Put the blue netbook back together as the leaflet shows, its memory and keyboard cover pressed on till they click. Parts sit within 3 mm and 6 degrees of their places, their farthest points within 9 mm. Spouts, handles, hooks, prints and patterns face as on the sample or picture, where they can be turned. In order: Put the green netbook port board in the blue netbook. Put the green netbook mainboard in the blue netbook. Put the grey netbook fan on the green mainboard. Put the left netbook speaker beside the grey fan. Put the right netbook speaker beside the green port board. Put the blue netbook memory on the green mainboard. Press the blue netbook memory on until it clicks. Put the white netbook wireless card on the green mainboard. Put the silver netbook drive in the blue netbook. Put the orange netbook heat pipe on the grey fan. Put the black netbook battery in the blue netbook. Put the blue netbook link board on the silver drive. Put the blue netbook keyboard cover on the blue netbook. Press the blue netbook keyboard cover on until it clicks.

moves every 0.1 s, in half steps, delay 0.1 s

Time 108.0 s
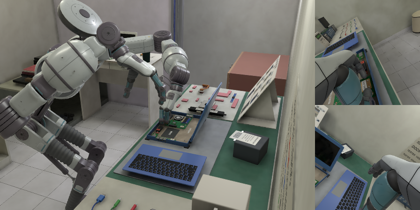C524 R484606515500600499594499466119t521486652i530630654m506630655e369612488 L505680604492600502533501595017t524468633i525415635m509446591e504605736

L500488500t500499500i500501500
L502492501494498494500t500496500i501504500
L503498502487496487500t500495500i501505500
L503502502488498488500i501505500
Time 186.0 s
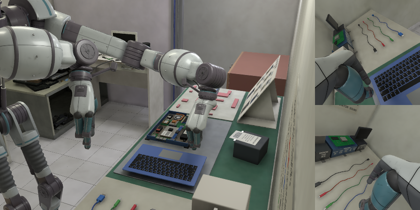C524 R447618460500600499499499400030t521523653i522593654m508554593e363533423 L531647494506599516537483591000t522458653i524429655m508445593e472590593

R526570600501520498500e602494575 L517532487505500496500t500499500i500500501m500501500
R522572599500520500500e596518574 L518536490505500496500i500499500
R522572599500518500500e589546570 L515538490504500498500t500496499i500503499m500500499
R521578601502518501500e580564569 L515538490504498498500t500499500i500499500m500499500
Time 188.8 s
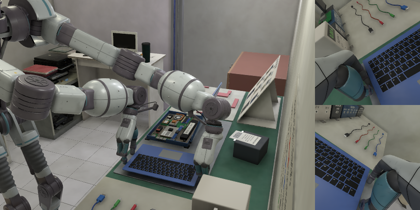C524 R466675521500600500463500407030t521523653i522593654m508554593e402588471 L539675492509597523536476590000t522455653i524429655m508445593e466593574

hold
hold
R500500500
R504500500 L496500502
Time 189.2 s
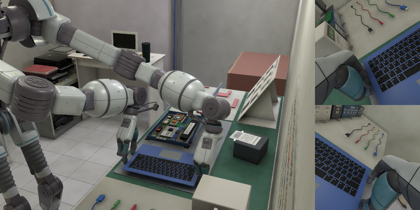C524 R466675521500600499463500407030t521523653i522593654m508554593e402588471 L539675493509597523536476590000t521455653i524429655m508445593e466593574

R508500498 L493500503
R509500496 L492502505
R510500495i500501500 L491502504
R510500495 L489502503
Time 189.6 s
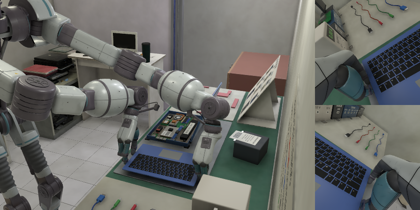C524 R467675521500600500463500407030t520523653i521593654m508554593e402588472 L538675493509597523535476590000t521455653i524428655m508445593e467595578

hold
R509498493501498498500t503499500
Rt504499501i500499501
Lt501501500i501503500
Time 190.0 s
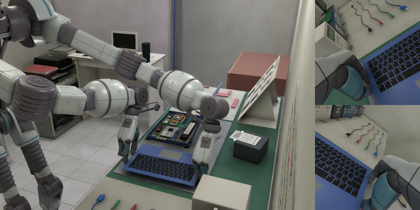C524 R467675521500600500463500407030t519524653i521594654m508554593e402588472 L538675493509597523535476591000t521455653i524427655m508445593e467595578

Rt505499501i500498501
Rt505499500i500498500
Rt506498500 L490504501i501504499
Ri501497499 L490502501
R510492495 L489494503
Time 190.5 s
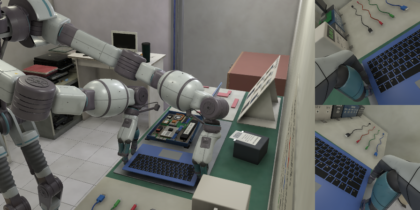C524 R467675521500600500463500407031t520523653i521594655m508554593e402588472 L538675493509597522534476591000t521456653i524427656m508445593e467595578

R509480493t506499500e496500495 L488484504502502501500i501504499
R500468493498494499500t506499500e498480485 L484474516502498501500i501504498
R484464495498488499500t507500500e503450476 L474468528500492500500
R463468499499480497500e503428467 L459474552499484502500i501504498
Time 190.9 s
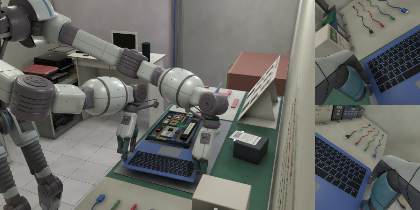C524 R464670521500600500467500406031t520522653i522593655m508554593e402584469 L536670496509597523530475592000t521456653i524428655m508445593e469596588

R445474502501474498500e501418463 L445480572499480502500i501504499
R437484500500472500500t507500501e496436465 L436490583501476503500
R438492498499470502500i500499500 L433498584501472503500t502500499
R444496497500468500500 L436500583500472504500
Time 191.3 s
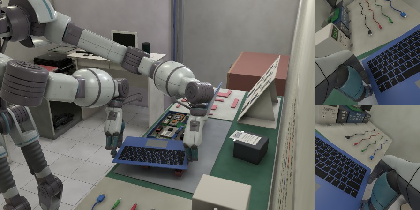C524 R450667523500600500486500401031t520522654i522592655m508554593e400571461 L526666512505597525511475596000t521455653i524428655m508445593e469600618

R452496499500470500500t507501500 L440500585500472504500t502500500i501505499
R465496507500470500500 L449502588501474503500t501501500i500503499
R479496515500470500500t508502500i500500499 L460502595501474503500t501497500i501505499m500500499e477488612
R497496521500472500500 L473502596499474502500t501493498i502508497m500501496e477480605
